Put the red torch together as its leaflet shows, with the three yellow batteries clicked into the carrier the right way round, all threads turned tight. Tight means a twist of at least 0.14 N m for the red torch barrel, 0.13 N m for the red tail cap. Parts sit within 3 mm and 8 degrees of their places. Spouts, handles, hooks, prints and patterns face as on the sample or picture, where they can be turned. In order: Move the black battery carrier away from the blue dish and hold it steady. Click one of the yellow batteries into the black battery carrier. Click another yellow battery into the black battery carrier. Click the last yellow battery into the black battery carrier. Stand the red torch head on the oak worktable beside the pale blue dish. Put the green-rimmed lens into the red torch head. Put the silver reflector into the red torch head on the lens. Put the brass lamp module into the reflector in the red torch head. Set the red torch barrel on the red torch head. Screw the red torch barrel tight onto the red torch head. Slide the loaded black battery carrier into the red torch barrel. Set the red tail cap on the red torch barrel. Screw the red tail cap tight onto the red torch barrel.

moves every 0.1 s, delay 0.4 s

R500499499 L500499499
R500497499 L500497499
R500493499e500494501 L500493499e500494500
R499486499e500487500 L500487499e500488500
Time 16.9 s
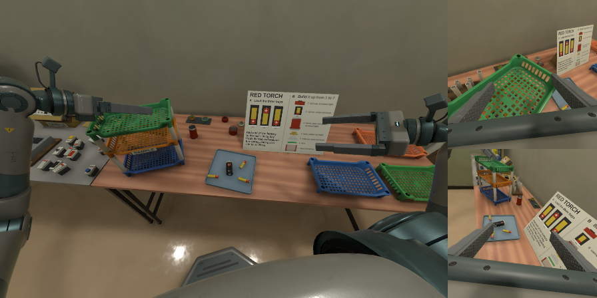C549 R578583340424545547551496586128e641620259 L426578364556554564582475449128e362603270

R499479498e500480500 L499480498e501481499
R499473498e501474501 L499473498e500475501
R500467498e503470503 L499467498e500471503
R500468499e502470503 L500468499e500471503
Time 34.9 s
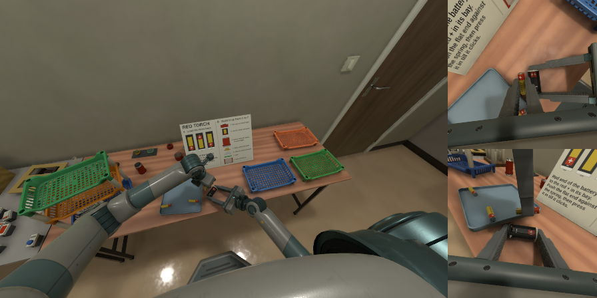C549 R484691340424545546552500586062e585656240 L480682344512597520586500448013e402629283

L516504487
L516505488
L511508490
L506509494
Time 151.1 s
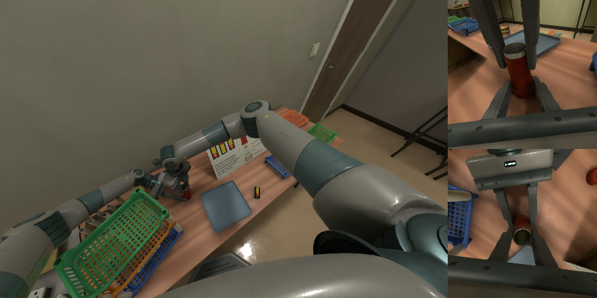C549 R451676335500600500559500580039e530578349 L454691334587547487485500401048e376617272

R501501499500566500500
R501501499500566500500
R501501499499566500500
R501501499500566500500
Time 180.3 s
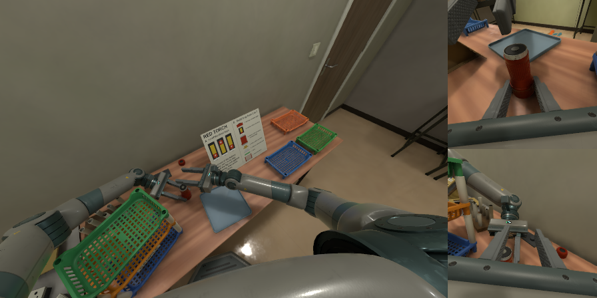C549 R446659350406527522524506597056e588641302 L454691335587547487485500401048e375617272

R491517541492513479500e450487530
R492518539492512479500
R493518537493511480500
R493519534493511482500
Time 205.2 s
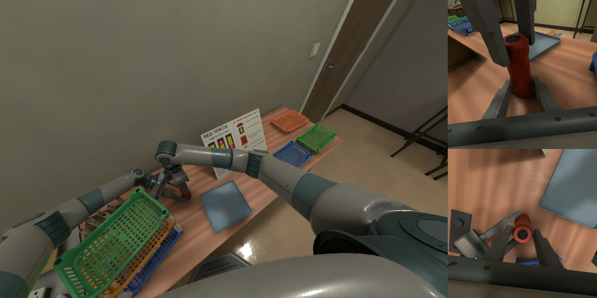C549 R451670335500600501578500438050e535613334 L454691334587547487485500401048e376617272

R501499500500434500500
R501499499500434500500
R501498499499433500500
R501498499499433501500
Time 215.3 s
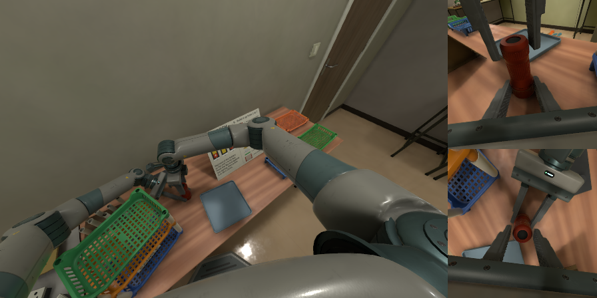C549 R452670335500600500490500600041e535590347 L454691334587547487485500401048e375617272

R501500499500524500500
R501500499500543500500
R501500499500556500500
R501501499500561500500
R501501500500565500500
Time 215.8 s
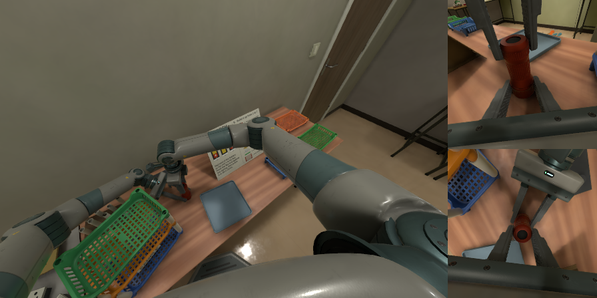C549 R451670335500600500494500600041e535591346 L454691334587547487485500401048e376617272

R501501501500568500500
R501501500500567500500
R501501500500568500500
R502501500500567500500
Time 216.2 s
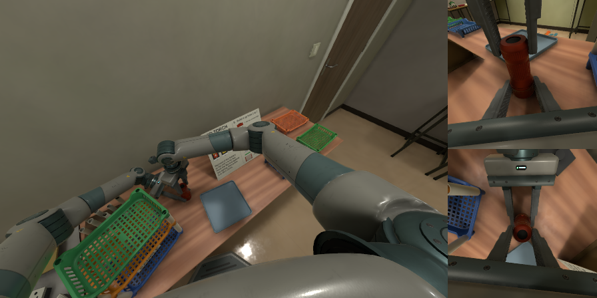C549 R451670335500600500550500586042e536596344 L454691334587547483480500402048e377616274

R502501501500568500500
R501501500500568500500e499527484
R501501500500567500500
R501501499500567500500
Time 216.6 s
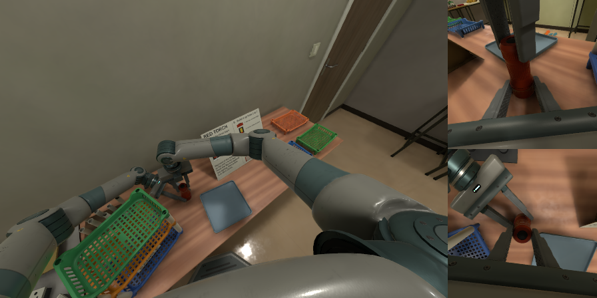C549 R451670335500600500595500531042e536603341 L454691334587547482480500402048e377616274

R501501500500567500500
R501501500500568500500
R501501500500561500500
R500502500501543500500
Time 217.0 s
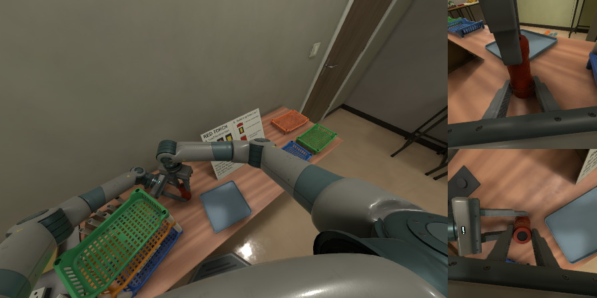C549 R451670335500600500591500459042e536611336 L454691334587547483481500402048e377616274

R500501499500523500500
hold
hold
hold
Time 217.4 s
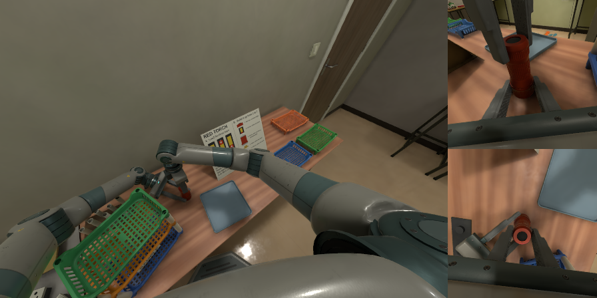C549 R452670335500600499543500410042e535618331 L454691334587547483481500402048e377616274

R501501500500505500511 L502499502501495501514
hold
hold
R501492499 L495494500500498500500
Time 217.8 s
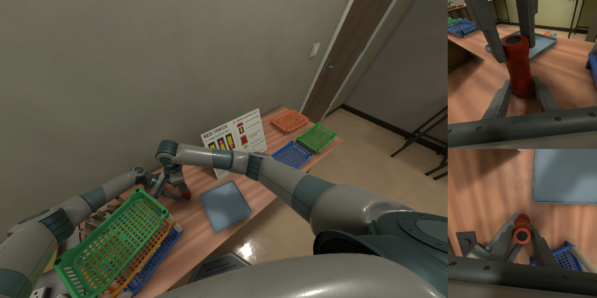C549 R452670335500600500534500406041e535618331 L454691334587547483481500402048e377616274

R501482499 L488487501
R501468499 L479479503
R501457499 L472474503
R501450500e492477514 L470468503
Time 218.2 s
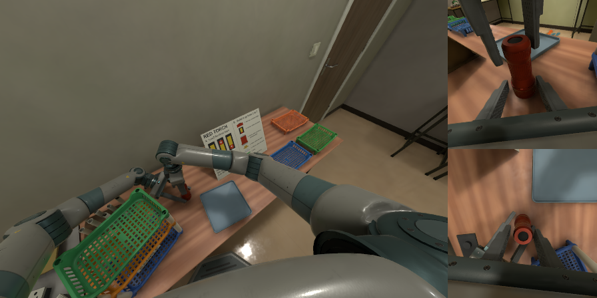C549 R452670335500600499531499405052e535618330 L454691334587547486484500401062e375616272

R501447500e494463523 L472462504
R501452500e497456527 L477458503
R502462500e498462522 L481459503
R502474499e498476513 L486463501
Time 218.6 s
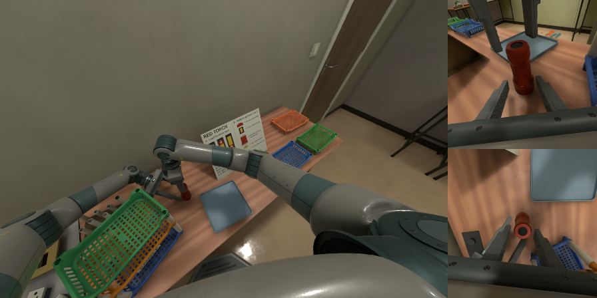C549 R451659335500600500530500405052e533614333 L446684335587547487485500401062e370611271

R502483499 L489469501
L492477500
R501495499 L495485500
L497491500
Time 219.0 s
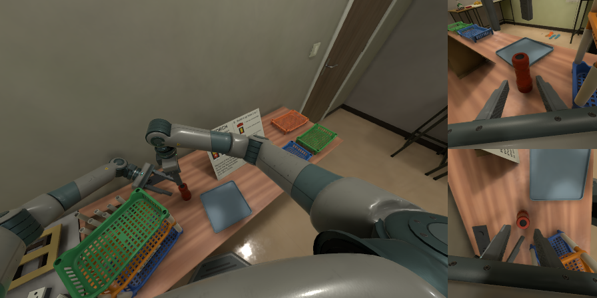C549 R452645335500600500530500405052e533601341 L438671337587547487485500401062e363604269

hold
hold
hold
hold
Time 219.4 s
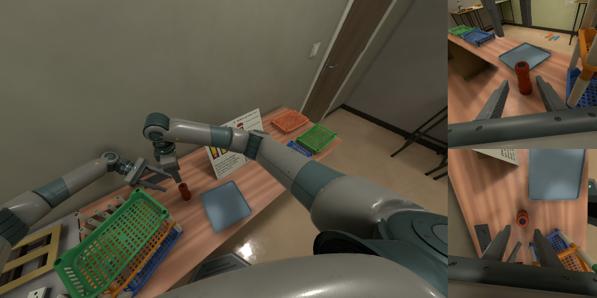C549 R452641335500600499530499405052e532600342 L435664337587547487485500401062e361601268

hold
L502499499
hold
hold
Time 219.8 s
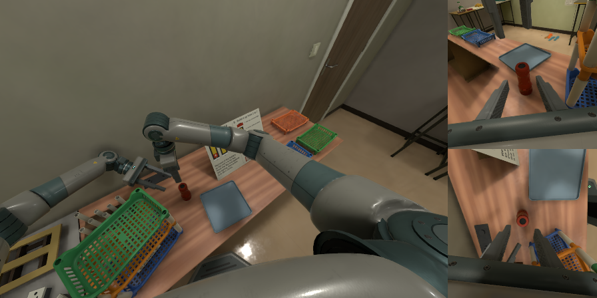C549 R452641335500600499530499405052e532600341 L435663337587547487485500401062e361600268

L502499499
hold
hold
hold
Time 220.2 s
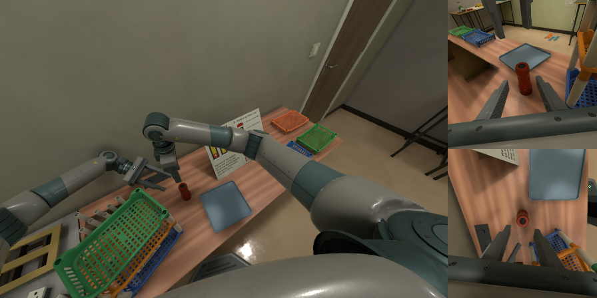C549 R452641335500600499530499405052e532600341 L435663337587547487485500401062e361600268

hold
hold
hold
hold
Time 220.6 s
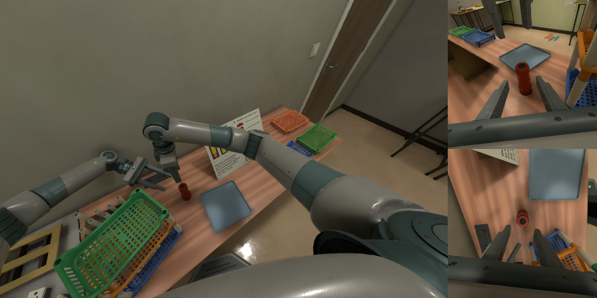C549 R452641335500600499530499405052e532600341 L435663337587547487485500401062e361601268

done
